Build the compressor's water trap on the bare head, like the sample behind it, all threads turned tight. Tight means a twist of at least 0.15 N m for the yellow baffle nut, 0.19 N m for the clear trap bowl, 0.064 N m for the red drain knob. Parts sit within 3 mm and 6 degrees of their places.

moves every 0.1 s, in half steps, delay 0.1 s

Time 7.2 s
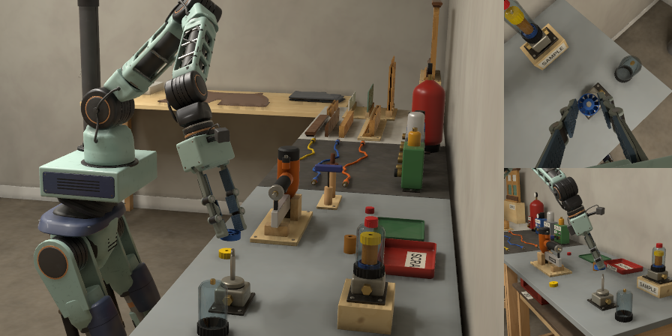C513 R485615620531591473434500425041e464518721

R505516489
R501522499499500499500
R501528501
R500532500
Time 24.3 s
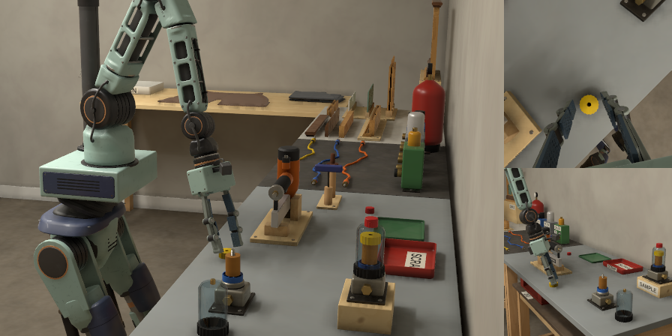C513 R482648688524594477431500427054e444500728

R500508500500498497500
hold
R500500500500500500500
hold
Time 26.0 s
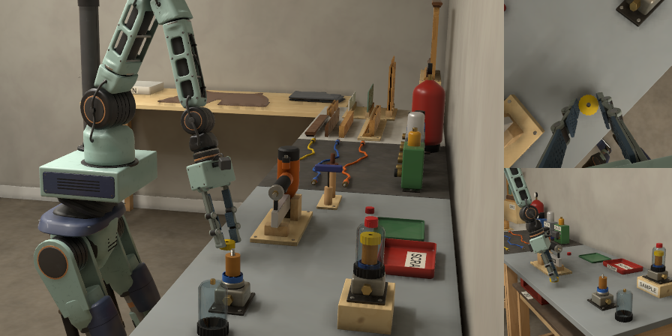C513 R482640685524594476428500430037e434495730

R504426438500518500500
R505436422500520500500
R505450414500520500500
R508454408500520500500
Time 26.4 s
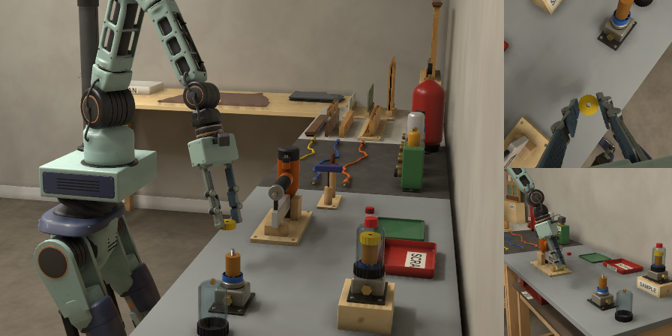C513 R483625671520594473419500442037e426493728

R506462404500520500500
R506472401499520501500
R506478398497518500500
R506482398499520499500
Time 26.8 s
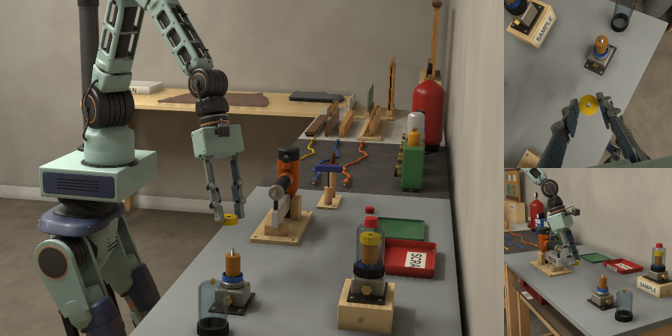C513 R484618650515594471411500454037e428496720

R506490398499520499500
R507496399497520500500
R506504409497518500500
R504508426499514499500
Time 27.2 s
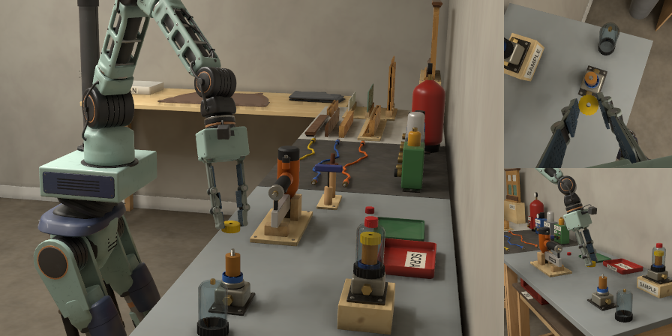C513 R485616628510594468405500468037e434504709

R503510448499510499500
R504510470499506499500
R501504487
hold
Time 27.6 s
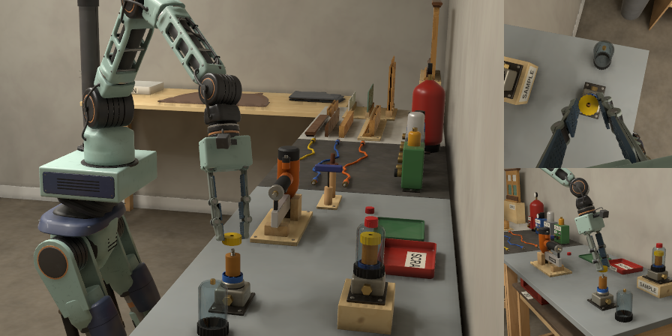C513 R486618618509594468403500474037e436508704

R500498500
hold
hold
hold
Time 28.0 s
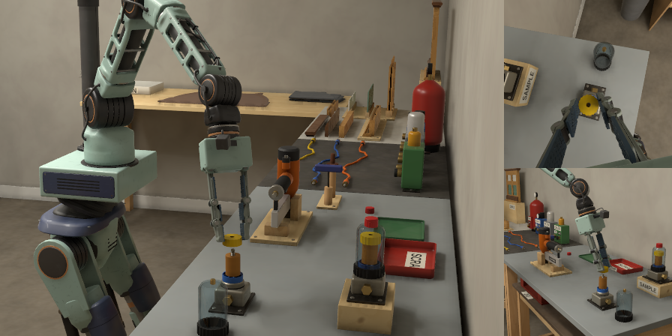C513 R486618618509594467403500474037e436508704

R500502503
R502504504
R503510503499500501500
R501514501
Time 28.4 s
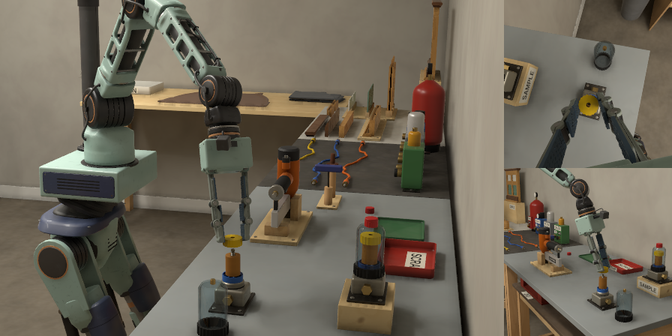C513 R486619618509594467403500474037e437508704

R501518501
R500518500500502500500
R500516500500504500500
R500512500500508500500
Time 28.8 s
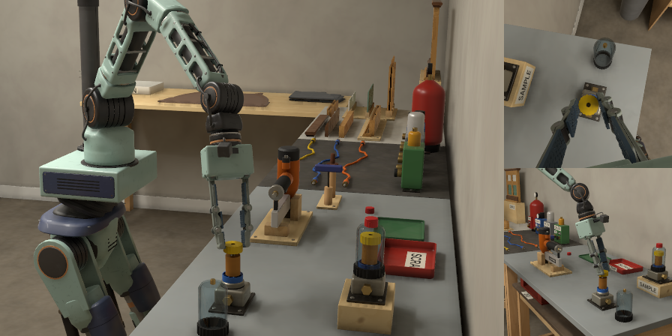C513 R486623619508594467403500476037e438509703

R500506500500516500500
R500504500500524500500
R500506500500530500500
R500506500500532500500
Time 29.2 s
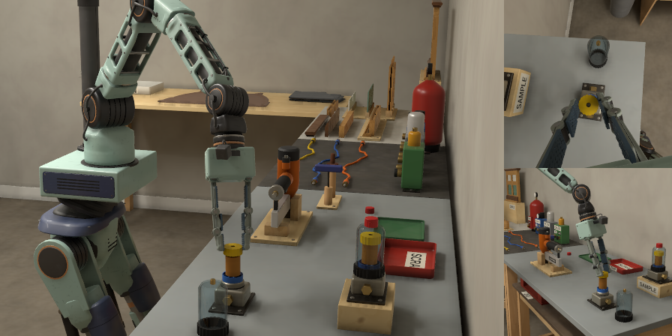C513 R486623619503594466400500492037e443511705

R500506500501534499500
R500506500501534499500
R501506501500532500500
R501506501500528500500
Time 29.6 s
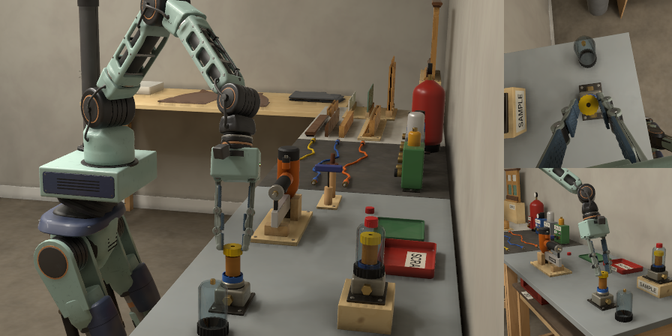C513 R486623619494594466401500516037e448513706

R500506500501520499500
R500506500501512499500
hold
hold
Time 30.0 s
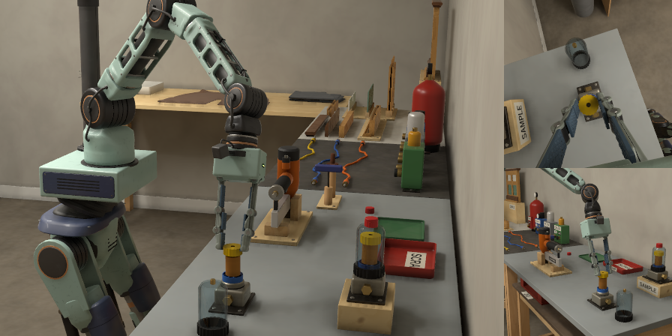C513 R486623619491594467404500526037e450514706

R500504500500500500516
R500502500501498501500
R500500500504494498500
R500498500507486498500
